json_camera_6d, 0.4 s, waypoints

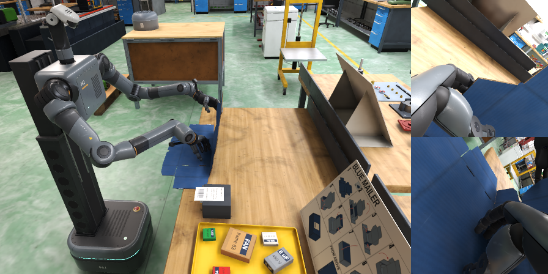R -18 87 1407, 38 80 46, 20 -55 81, 54, tips 17 11 124, 27 81 125, 6 83 125, -16 83 121. L 47 -143 1492, 19 75 -63, -94 -4 -33, 47, tips 16 -14 124, 26 -77 125, 6 -79 125, -16 -81 121. Base. Camera 843, -4 -85 -53
{"right": {"position": [-0.018, 0.087, 1.407], "rotation": [-0.904, 0.218, 0.368, 0.197, -0.552, 0.810], "gripper": 0.054, "thumb": [0.017, 0.011, 0.124], "index": [0.027, 0.081, 0.125], "middle": [0.006, 0.083, 0.125], "ring": [-0.016, 0.083, 0.121]}, "left": {"position": [0.047, -0.143, 1.492], "rotation": [0.268, -0.660, -0.701, -0.944, -0.036, -0.327], "gripper": 0.047, "thumb": [0.016, -0.014, 0.124], "index": [0.026, -0.077, 0.125], "middle": [0.006, -0.079, 0.125], "ring": [-0.016, -0.081, 0.121]}, "base": [0.000, 0.000, 0.000]}

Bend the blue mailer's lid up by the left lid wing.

{"right": {"position": [-0.018, 0.100, 1.415], "rotation": [-0.909, 0.216, 0.357, 0.201, -0.523, 0.828], "gripper": 0.059, "thumb": [0.017, 0.011, 0.124], "index": [0.028, 0.090, 0.125], "middle": [0.006, 0.083, 0.124], "ring": [-0.016, 0.083, 0.121]}, "left": {"position": [0.001, -0.144, 1.501], "rotation": [0.058, -0.633, -0.772, -0.993, 0.043, -0.110], "gripper": 0.048, "thumb": [0.017, -0.015, 0.124], "index": [0.026, -0.078, 0.125], "middle": [0.006, -0.079, 0.124], "ring": [-0.016, -0.078, 0.121]}, "base": [0.000, 0.000, 0.000]}
